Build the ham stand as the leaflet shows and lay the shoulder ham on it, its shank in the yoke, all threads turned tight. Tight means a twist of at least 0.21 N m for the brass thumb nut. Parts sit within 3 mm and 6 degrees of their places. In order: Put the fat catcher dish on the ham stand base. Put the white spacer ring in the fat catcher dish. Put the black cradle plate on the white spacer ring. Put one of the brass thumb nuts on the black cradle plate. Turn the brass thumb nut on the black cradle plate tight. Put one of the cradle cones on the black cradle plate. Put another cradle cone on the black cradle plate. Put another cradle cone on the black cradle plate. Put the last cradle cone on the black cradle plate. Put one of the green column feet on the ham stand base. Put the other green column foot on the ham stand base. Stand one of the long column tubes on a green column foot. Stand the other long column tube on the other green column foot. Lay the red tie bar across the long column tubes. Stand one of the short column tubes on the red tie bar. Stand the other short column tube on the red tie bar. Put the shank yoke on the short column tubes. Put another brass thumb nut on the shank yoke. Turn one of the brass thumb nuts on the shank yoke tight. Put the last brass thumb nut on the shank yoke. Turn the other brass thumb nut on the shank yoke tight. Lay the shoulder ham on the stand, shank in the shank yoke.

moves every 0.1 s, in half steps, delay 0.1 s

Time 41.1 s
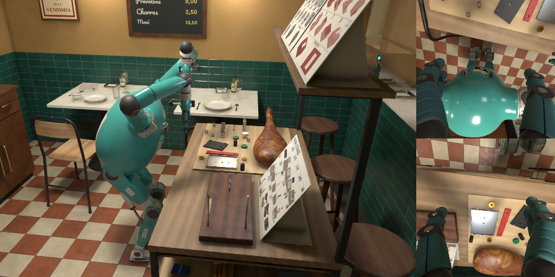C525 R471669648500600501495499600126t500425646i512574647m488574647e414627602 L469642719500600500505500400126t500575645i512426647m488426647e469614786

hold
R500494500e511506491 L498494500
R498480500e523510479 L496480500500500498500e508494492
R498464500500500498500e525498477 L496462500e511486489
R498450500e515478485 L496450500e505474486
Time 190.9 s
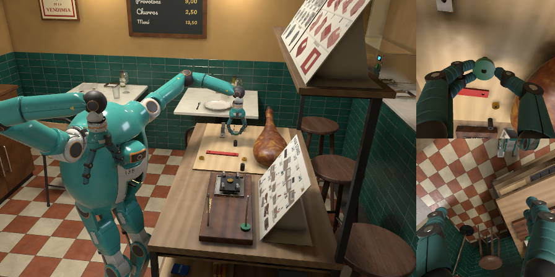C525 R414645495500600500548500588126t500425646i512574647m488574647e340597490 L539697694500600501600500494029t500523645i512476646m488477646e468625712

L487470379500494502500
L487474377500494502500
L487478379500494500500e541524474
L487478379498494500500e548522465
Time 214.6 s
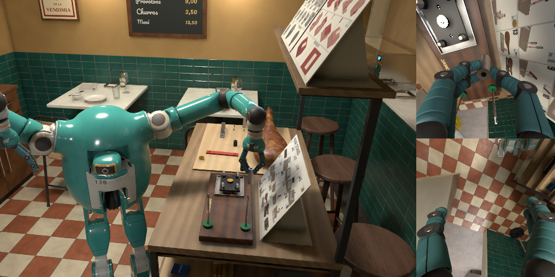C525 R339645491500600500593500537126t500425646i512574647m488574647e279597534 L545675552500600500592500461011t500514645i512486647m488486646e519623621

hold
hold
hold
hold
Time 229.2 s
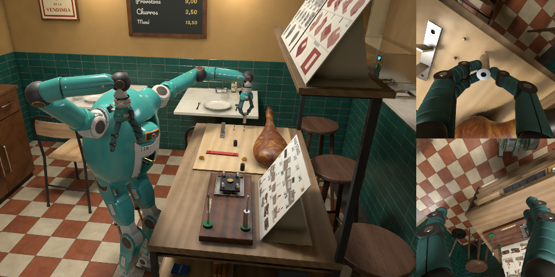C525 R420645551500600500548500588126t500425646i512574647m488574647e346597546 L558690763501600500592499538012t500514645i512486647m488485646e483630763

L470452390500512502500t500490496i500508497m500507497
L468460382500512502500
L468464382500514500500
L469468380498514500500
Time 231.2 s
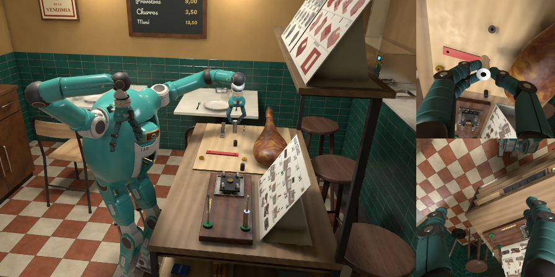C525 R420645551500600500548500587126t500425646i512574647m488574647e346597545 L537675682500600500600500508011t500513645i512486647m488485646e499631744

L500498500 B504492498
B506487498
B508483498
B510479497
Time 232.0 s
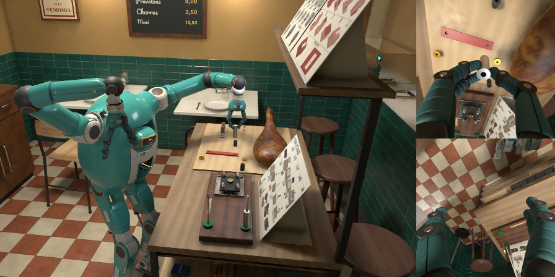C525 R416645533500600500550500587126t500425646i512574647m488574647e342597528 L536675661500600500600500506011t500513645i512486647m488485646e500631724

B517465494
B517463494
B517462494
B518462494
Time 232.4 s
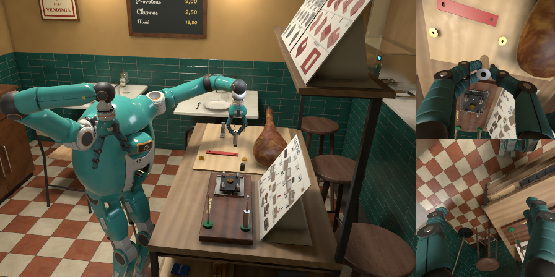C525 R413646515500600500552500586126t500425646i512574647m488574647e339597512 L535675641500600500600500504011t500513645i512486647m488485646e499631704

B519462493
B518462493
B517463494
B517464494
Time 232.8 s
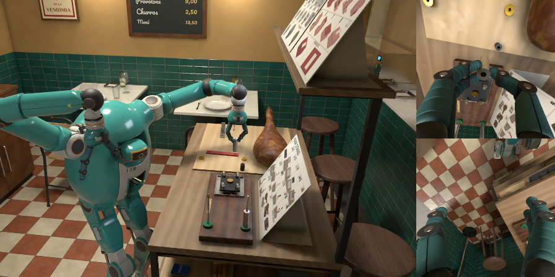C525 R409646496500600500553500585126t500425646i512574647m488574647e334597495 L533675620500600500600500502011t500513645i512486647m488485646e499631684

B516466494
B515468495
B514471496
B513474496
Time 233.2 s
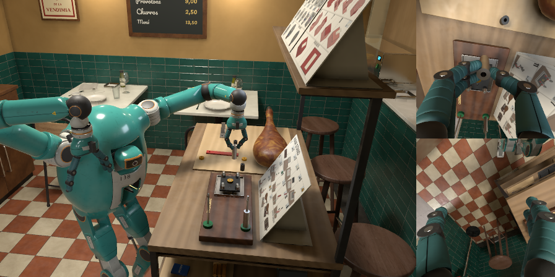C525 R405646480500600500555500584126t500425646i512574647m488574647e331597480 L531675602500600500600500501011t500513645i512486647m488485646e498631667

B511477496
B509481496
B507485497
B505489498
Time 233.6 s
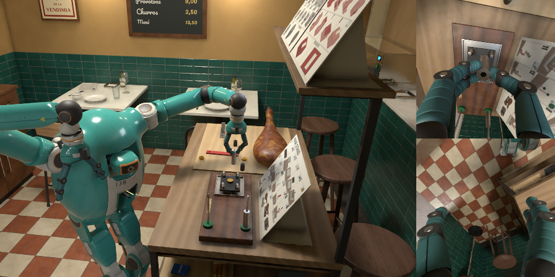C525 R402646471500600501556500583126t500425646i512574647m488574647e328597472 L530675591500600500600500499011t500513645i512486647m488485646e498631656

B503493499
hold
hold
hold
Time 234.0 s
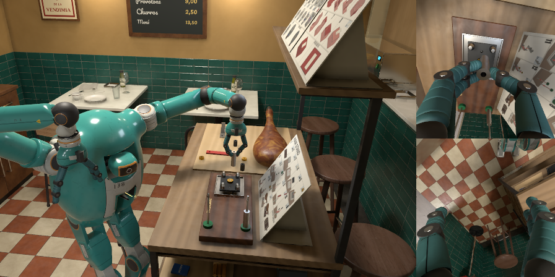C525 R402646469500600500556500583126t500425646i512574647m488574647e328597470 L530675589500600500600500499011t500513645i512486647m488485646e497631654

hold
hold
L498496496
L491488477500502500500
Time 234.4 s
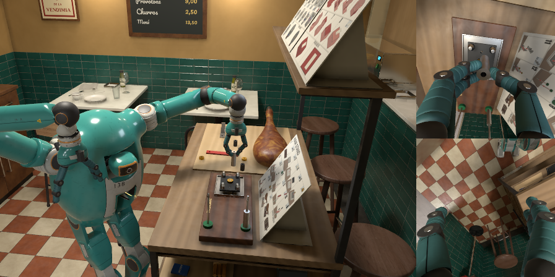C525 R402646469500600500556500583126t500425646i512574647m488574647e328597470 L530675589500600500600500499011t500513645i512486647m488485646e498631654

L483476453500506500500
L472466422500510500500
L463462400500512500500
L458462386500512500500
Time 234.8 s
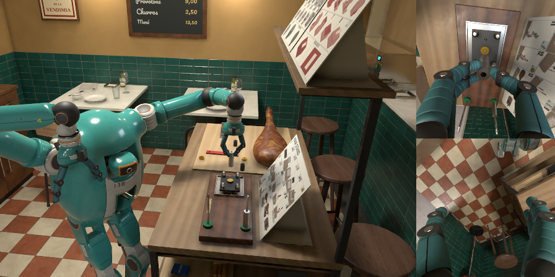C525 R402645469500600500556500583126t500425646i512574647m488574647e328597470 L524669574500600500600500493011t500513645i512486647m488485646e502630642

L456464383500514500500e514470395
L454466383500514500500e502456396
L454468383500514498500e492454393
L456472381500514498500e486468387
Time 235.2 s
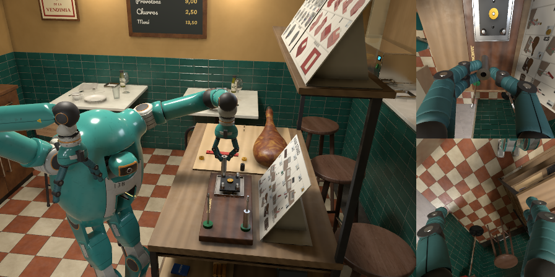C525 R402645469500600500556500583126t500425646i512574647m488574647e328597470 L515662549500600500598500483011t500513645i512486647m488485646e503622619

L456472381500514500500e480478385
L454476381500514500500e468472384
L456476381500514500500e454468383
L458476386498512498500
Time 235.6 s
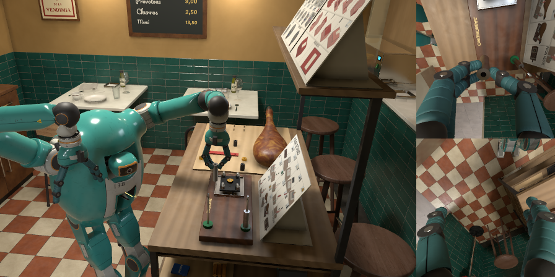C525 R402645469500600500556500583126t500425646i512574647m488574647e328598470 L506656523500600501596501472011t500513645i512486647m488485646e497616593

L460492396498512498500
L470514422498510500500
L483524449498506500500
L493520478
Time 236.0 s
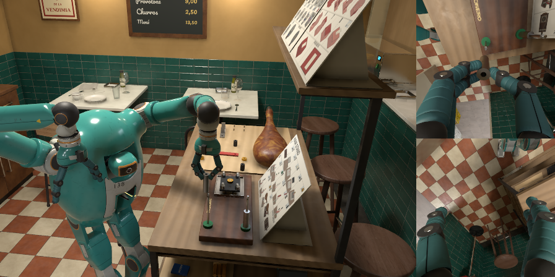C525 R402646469500600500556500583126t500425646i512574647m488574647e328597470 L500658505500600501594500466011t500513645i512486647m488485646e488617576

L498506494
hold
hold
L507502516
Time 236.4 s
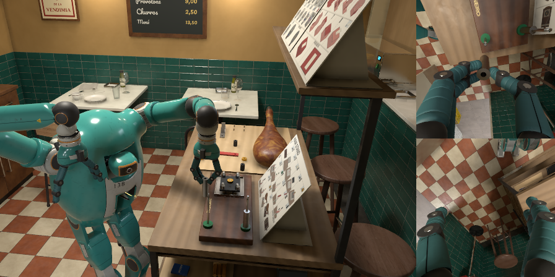C525 R402645469500600500556500583126t500425646i512574647m488574647e328597470 L500658504500600500594500466011t500513645i512486647m488485646e487618575

L512502531502500500500
L516502537
L512502533
L507506518
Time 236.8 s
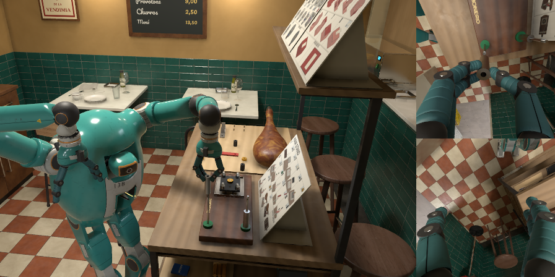C525 R402645469500600500556500583126t500425646i512574647m488574647e328597470 L503659511500600501594500466011t500513645i512486647m488485646e492618582

L502508504
L500510500
L500514500
L500528500
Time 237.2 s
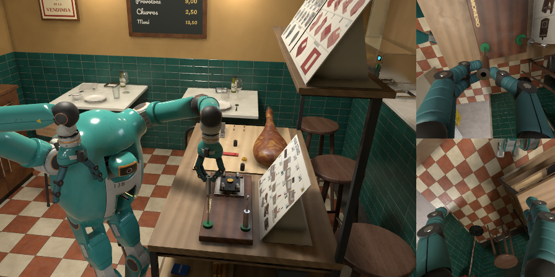C525 R402645469500600500556500583126t500425646i512574647m488574647e328597470 L503662512500600501594500466011t500513645i512486647m488485646e493619583

L500542500
L500552500
L500558500
L500560500
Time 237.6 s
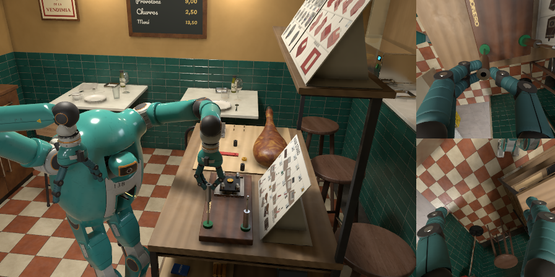C525 R402645469500600500556500583126t500425646i512574647m488574647e328597470 L503673512500600501594500466011t500513645i512486647m488485646e495624584

L500560500
L500560500
L500560500
L500556500
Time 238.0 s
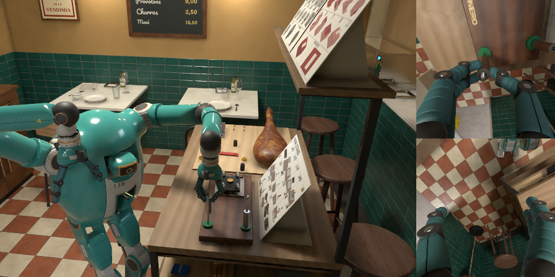C525 R402645469500600500556500583126t500425646i512574647m488574647e328597470 L503686512500600501594500466011t500513645i512486647m488485646e497631585

L500552500
L500540500
L500526500
L500510500
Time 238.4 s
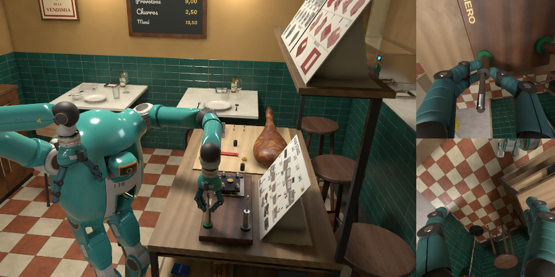C525 R402645469500600500556500583126t500425646i512574647m488574647e328597470 L503695512500600501594500466011t500513645i512486647m488485646e498635585

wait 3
L500500500t500493497i500507497m500505498
Lt500498499i500502499m500502499
Lt500501500i500499500m500499500
Lt500502500i500498500m500498500
Lt500503500i500497500m500497500
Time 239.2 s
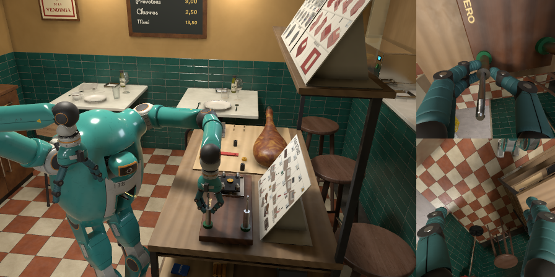C525 R402645469500600500556500583126t500425646i512574647m488574647e328597470 L503695512500600501594500466014t500515645i512484647m488484646e498636585

Lt500504500i500496500m500496500
Lt500509500i500492500m500492500
Lm500494500
Li500496500m500497500
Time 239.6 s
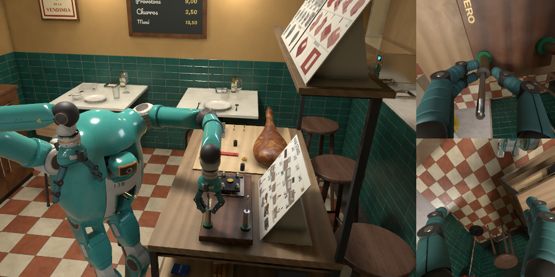C525 R402645469500600500556500583126t500425646i512574647m488574647e328597470 L503695512500600501594500466026t500521645i512479647m488478646e498635585

hold
L500496500
L500472500
L500444500
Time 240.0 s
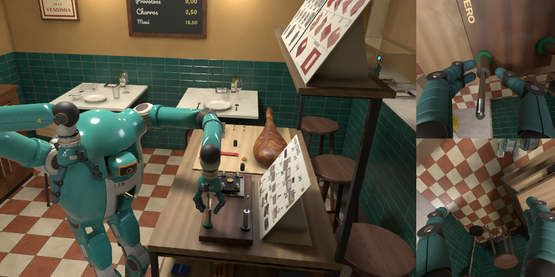C525 R402646469500600500556500583126t500425646i512574647m488574647e328597470 L503695512500600501594500466031t500525645i512476647m488476646e498634585

L500416500
L500400500
L500410498
L498436498
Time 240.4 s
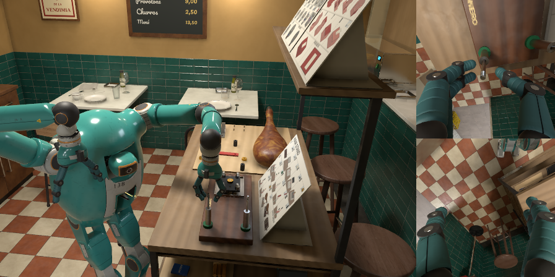C525 R402645469500600500556500583126t500425646i512574647m488574647e328597470 L503676512500600501594500466031t500525645i512476647m488476646e496625584

L498468500
hold
hold
hold
Li500499500m500499501
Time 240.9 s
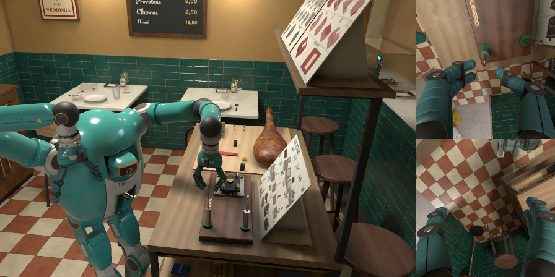C525 R402645469500600500556500583126t500425646i512574647m488574647e328597470 L503670512500600501594500466032t500525645i512476647m488476646e495623584

Lt500508503i500493502m500493503
Lt500524505i500477504m500477504
Lt500538503i500465502m500463502
Lt500540498i500458498m500462499
Lt500528495m500472496
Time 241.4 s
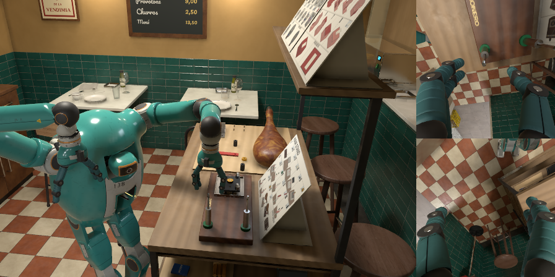C525 R402645469500600500556500583126t500425646i512574647m488574647e328597470 L503670512500600501594500466101t500560650i512443650m488442650e495623584

Lt500515496i500483496m500484496
hold
hold
L505500526500506500500t500496500i500504500m500504500
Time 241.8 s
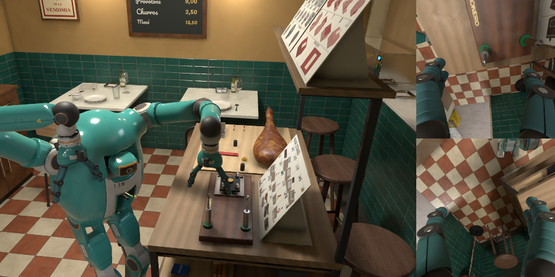C525 R402645469500600500556500583126t500425646i512574647m488574647e328597470 L503670512500600501594500466126t500575646i512426647m488427647e495623584

L507500556500514500500t500488500i500512500m500512500
L513504589500522500500i500512500m500512500
L514510611500528502500t500490499i500510499m500511499
L515514623500530502500t500493499i500510499m500511499
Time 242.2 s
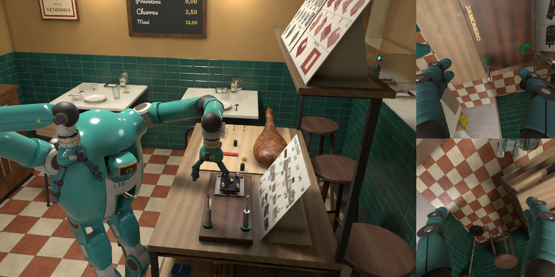C525 R402645469500600500556500583126t500425646i512574647m488574647e328598470 L505671529500600501588500452106t500563646i512439647m488440647e502624602

L515516627500532502500t500494500i500511500m500511500
L515518627500532500500t500494500i500512500m500512500e507504627
L515520627502532500500t500493500i500513497m500513495
L515522627502532502500t500492500i500512493m500512491
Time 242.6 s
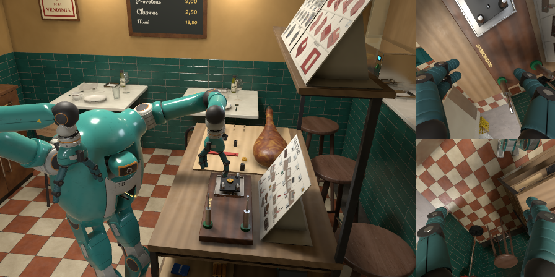C525 R402646469500600501556500583126t500425646i512574647m488574647e328598470 L507675557501600500574499433083t500555646i512453646m488455646e504625630

L515522627502532502500t500492500i500513486m500514485
L517524627500532500500t500491498i500512487m500512489
L515524625500530500500t500491494i500509491m500504493
L515526625500530500500t500491491i500503497m500503498
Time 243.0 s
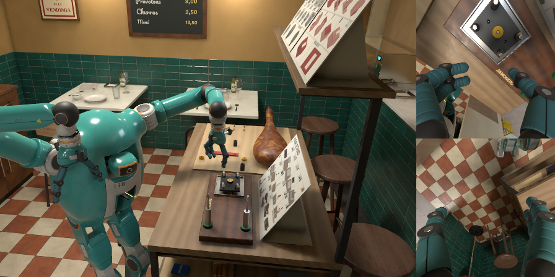C525 R402645469500600500556500583126t500425646i512574647m488574647e328598470 L510680584501600500556500417057t500544644i512470632m488470631e496627656

L515528625500532502500t500490487i500502499
L515528625500532500500t500489491m500501500
L515528625500532500500t500495500i500503499m500503499
L515530625502532500500t500504504i500501500m500501500
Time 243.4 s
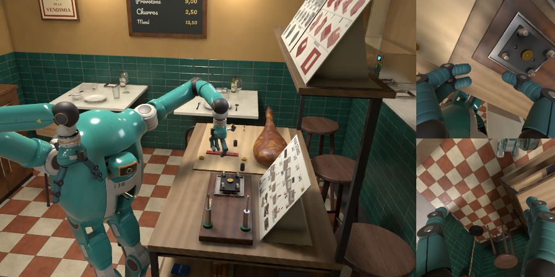C525 R402645469500600500556500583126t500425646i512574647m488574647e328598470 L513686611500600500535500406043t500532633i512471631m488471631e479624677

L515532625502532500500t500501499
L517534625500530498500t500497494e423482546
L515536625500530498500
L515536623500532500500t500499498i500501499m500501499
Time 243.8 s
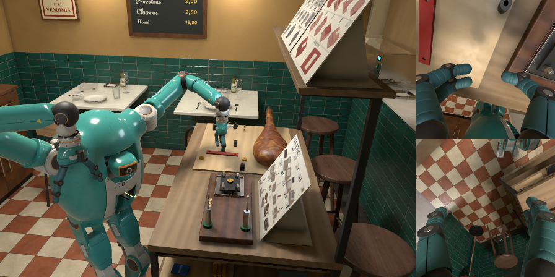C525 R402645469500600500556500583126t500425646i512574647m488574647e328598470 L516694638500600500513500401042t500531630i512472631m488472631e462620687

L515538623500532500500t500496498i500503499m500503499
L514538619500530498500t500499500i500499500m500499500
L512536609502528498500e475500511
L509530587502522500500
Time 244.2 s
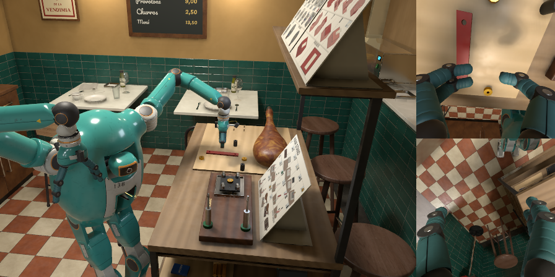C525 R402645469500600500556500583126t500425646i512574647m488574647e328598470 L518702663500600500491500400040t500529629i512472630m488472630e454618690

L507522558500516500500m500499500
L504512530
hold
L500500500
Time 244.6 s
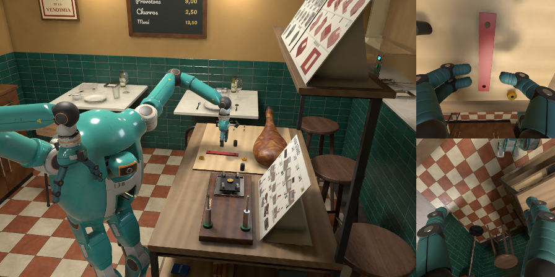C525 R402645469500600500556500583126t500425646i512574647m488574647e328598470 L519705671500600499484499401041t500530630i512471630m488471631e454618690

hold
L500504500
L498526500
L498550498
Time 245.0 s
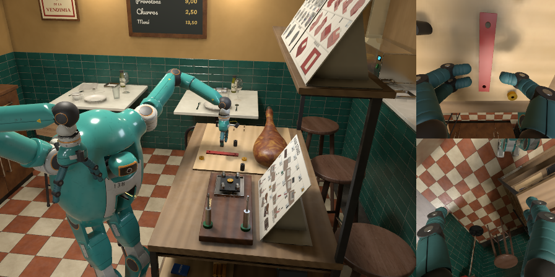C525 R402645469500600500556500583126t500425646i512574647m488574647e328598470 L519707672500600500484500401041t500530630i512471630m488471631e454618690

L498564498
L498566500
L498550500
L498530500
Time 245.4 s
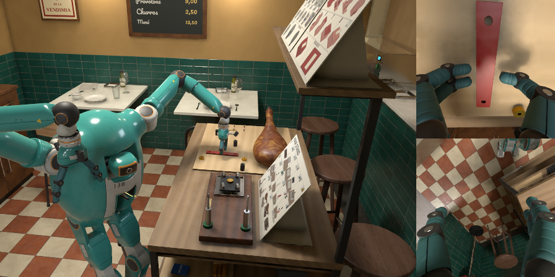C525 R402645469500600500556500583126t500425646i512574647m488574647e328598470 L519720671499600500484499401041t500530630i512471630m488471631e460620688

L500514500
hold
Li500500501m500500501
hold
Lt500495500i500503501m500503501
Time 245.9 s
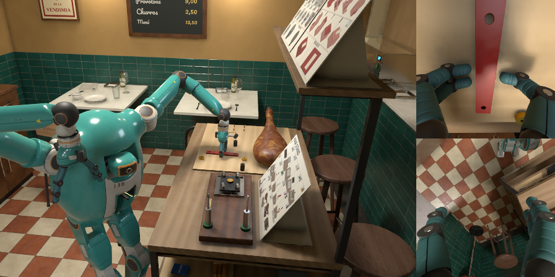C525 R402646469500600500556500583126t500425646i512574647m488574647e328597470 L519721671500600500484500401041t500530629i512472630m488472630e460620688

L498506498500502500500i500504501m500504501
Li500504501m500504501
Lt500497500i500504501m500504501
L500506500i500504501m500504501
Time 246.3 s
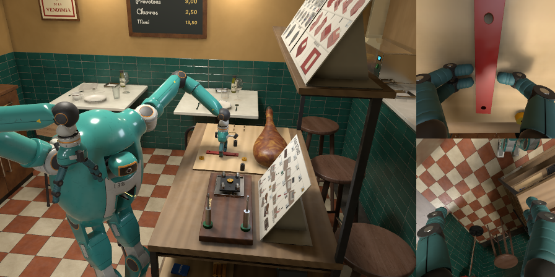C525 R402646469500600500556500583126t500425646i512574647m488574647e328597470 L519721671500600500484500401033t500525629i512475630m488475630e460620688

Li500504501m500504501
Lt500498501i500504501m500504501
Lt500497501i500504501m500504501
Lt500501500i500500501m500500501
Lt500498498i500502499m500502499
Lt500495497i500505498m500504498
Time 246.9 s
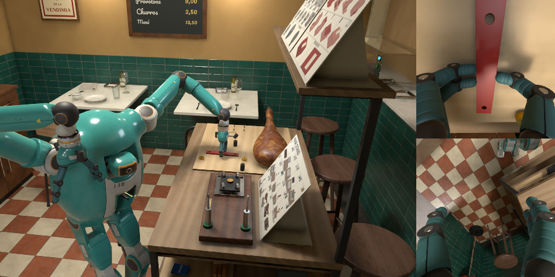C525 R402646469500600500556500583126t500425646i512574647m488574647e328598470 L519721671500600500484500401028t500524629i512479630m488479630e460620688

Lt500492497i500506498m500506498
L498502498
L500488498t500492497i500507498m500507498
L500470496
